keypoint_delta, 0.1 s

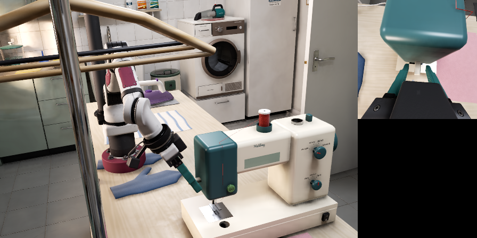R 8 452 735, 47 87 16, 31 0 -95, 46. Camera 1527, -2 36 93, 100 6 0

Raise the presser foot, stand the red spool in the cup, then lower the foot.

R501502500500500499500500499
